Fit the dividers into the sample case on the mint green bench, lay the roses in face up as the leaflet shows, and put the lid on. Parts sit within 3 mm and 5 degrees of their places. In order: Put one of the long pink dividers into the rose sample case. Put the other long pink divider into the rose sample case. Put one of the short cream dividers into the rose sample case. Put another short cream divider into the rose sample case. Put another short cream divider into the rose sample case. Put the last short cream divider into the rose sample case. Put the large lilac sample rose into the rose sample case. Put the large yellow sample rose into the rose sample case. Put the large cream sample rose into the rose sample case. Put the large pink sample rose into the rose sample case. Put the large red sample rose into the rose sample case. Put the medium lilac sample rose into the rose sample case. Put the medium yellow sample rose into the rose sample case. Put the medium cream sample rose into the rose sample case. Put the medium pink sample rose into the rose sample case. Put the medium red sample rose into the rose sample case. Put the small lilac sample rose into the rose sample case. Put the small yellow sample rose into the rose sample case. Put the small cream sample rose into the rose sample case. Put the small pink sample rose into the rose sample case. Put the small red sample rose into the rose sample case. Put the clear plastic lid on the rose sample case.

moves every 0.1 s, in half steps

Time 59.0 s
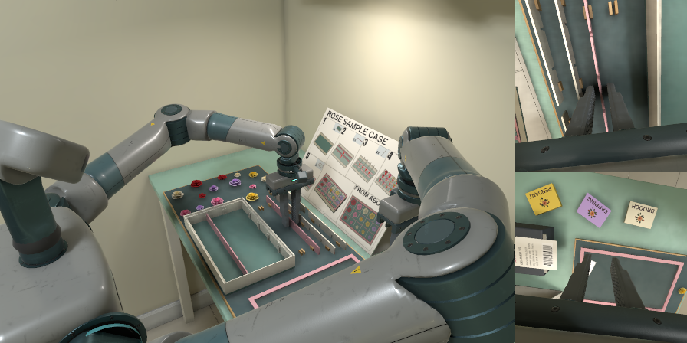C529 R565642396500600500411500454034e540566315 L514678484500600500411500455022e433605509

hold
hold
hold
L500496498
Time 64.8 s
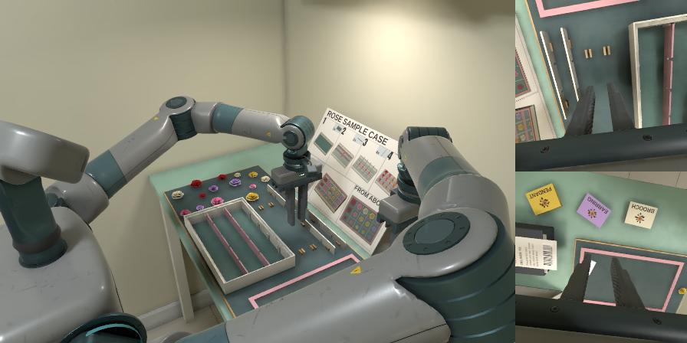C529 R565642396500600500411500454034e540566315 L520665469499600500411499454022e439597503

L596516504
L565528505
L535530503
hold
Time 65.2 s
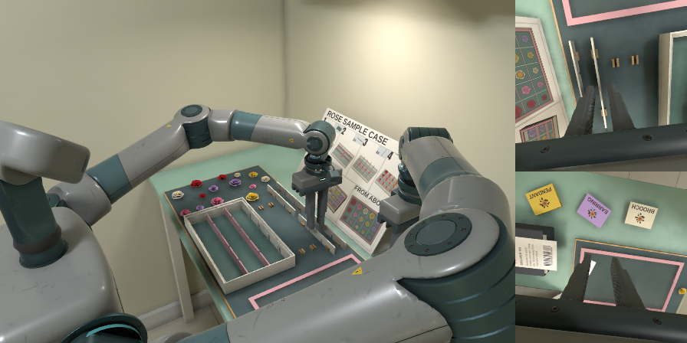C529 R565643396500600500411500454034e540566315 L531670469500600500411500454022e450601496

L504506501
L500500500500500500500
hold
hold
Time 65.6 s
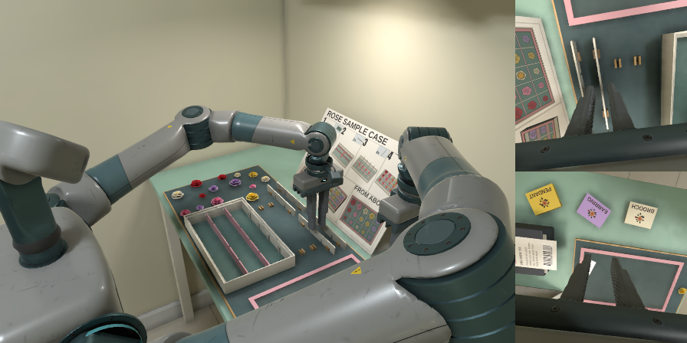C529 R565642396500600500411500454034e540566314 L532670470500600500411500454022e450602495

hold
L496512501e500504500
L494526503
L495536505500502498500
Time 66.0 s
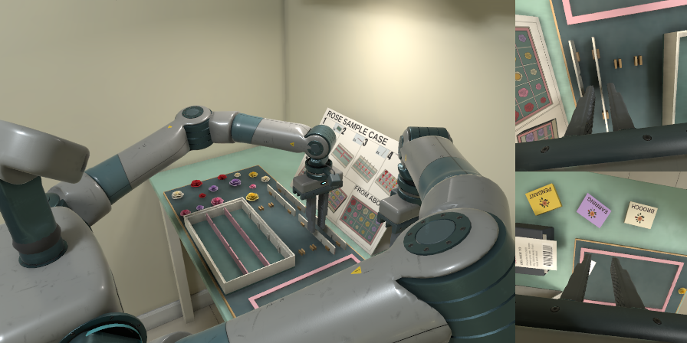C529 R565642396500600500411500454034e540566314 L531673470500600500411500454022e450602495

L497536505
L496524503
hold
hold
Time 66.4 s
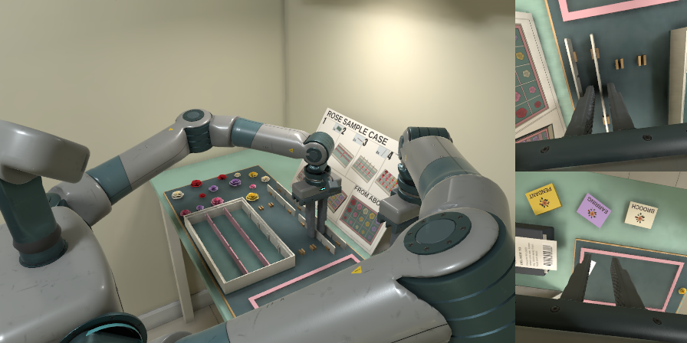C529 R565643396500600500411500454034e540566314 L531677470500600500411500455022e450604497

hold
L498498500500500500478
hold
hold
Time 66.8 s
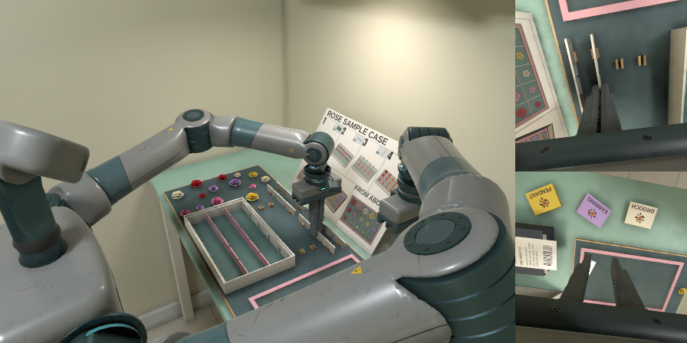C529 R565642396500600500411500454034e540566314 L531677470500600500411500455002e450605496

hold
L498496498
L498488498
L498472498
L496452501
